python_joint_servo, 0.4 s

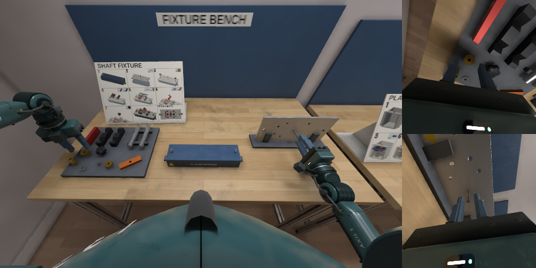R joints -20 31 11 108 -140 0 -98, 485 -402 69, 100 0 0, 0 1 100, 24. L joints 79 70 -90 78 -91 79 24, 467 492 50, 0 -1 -100, 29 -96 1, 44. Torso joints 427. Base. Head 0 46. Camera 110 0 492, 70 0 -72, 0 -100 0
right.servo_j([-0.353, 0.543, 0.189, 1.877, -2.441, 0.001, -1.706])
right.gripper.move(0.024)
left.servo_j([1.381, 1.225, -1.570, 1.359, -1.589, 1.378, 0.427])
left.gripper.move(0.044)
torso.move(0.427)
base.move(0.000, 0.000, 0.000)
head.move(0.000, 0.798)

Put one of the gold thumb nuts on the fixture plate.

right.servo_j([-0.200, 0.543, 0.124, 1.768, -2.446, 0.032, -1.718])
left.servo_j([1.353, 1.215, -1.577, 1.348, -1.592, 1.342, 0.426])
head.move(0.002, 0.797)
